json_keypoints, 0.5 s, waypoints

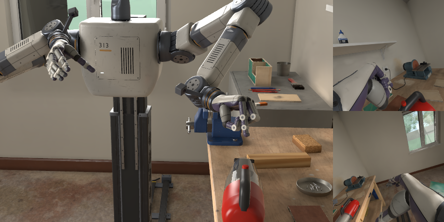R 470 -42 342, 40 75 -52, 92 -36 18, 96, tips 15 -12 123, 21 106 124, 4 106 125, -13 107 122, -28 104 102. L 627 420 230, 69 32 -65, -32 -67 -67, 0, tips 21 -44 80, 17 -47 124, 6 -44 74, -10 -40 66, -22 -39 60. Camera 1674 319 622, -95 -9 -31, -9 100 0
{"right": {"points": [421.9, -132.4, 404.6, 416.7, -21.1, 331.5, 522.9, -63.0, 352.3], "thumb": [14.9, -12.0, 123.1], "index": [21.1, 105.6, 124.2], "middle": [3.9, 106.3, 125.3], "ring": [-12.6, 106.7, 121.6], "little": [-28.1, 104.4, 102.2]}, "left": {"points": [544.2, 380.9, 307.7, 623.4, 413.0, 222.8, 629.8, 426.3, 236.2], "thumb": [21.3, -44.1, 80.3], "index": [17.3, -47.2, 124.3], "middle": [5.9, -43.7, 74.2], "ring": [-9.8, -40.1, 66.3], "little": [-22.4, -38.9, 59.6]}}

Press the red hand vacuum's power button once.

{"right": {"points": [421.0, -132.5, 404.9, 415.8, -21.1, 331.9, 522.0, -62.9, 352.7]}, "left": {"points": [561.9, 378.8, 291.3, 640.7, 413.0, 206.9, 647.9, 425.2, 221.0], "thumb": [21.6, -44.5, 80.8], "index": [17.1, -48.5, 125.0], "middle": [5.9, -43.7, 74.1], "ring": [-9.7, -40.0, 66.5], "little": [-22.3, -38.7, 59.8]}}
